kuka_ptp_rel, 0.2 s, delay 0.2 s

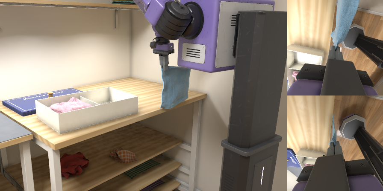R joints 153 -5 1 121 34 -41 54, 425 -195 220, -3 17 -99, -87 -49 -6, 6. L joints 131 12 50 114 -43 -51 8, 394 -3 220, 2 -13 -99, -99 -16 0, 5. Torso joints 832. Base. Camera -631 872 455, 78 -57 -27, -59 -81 1

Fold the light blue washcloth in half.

R: PTP_REL {A1 -4.75, A2 0.63, A3 -0.08, A4 -2.41, A5 -0.33, A6 2.71, A7 -1.78}
R: GRIP(4.9)
L: PTP_REL {A1 -3.23, A2 -1.73, A3 -1.28, A4 -2.17, A5 -2.93, A6 1.95, A7 0.34}
L: GRIP(0.0)
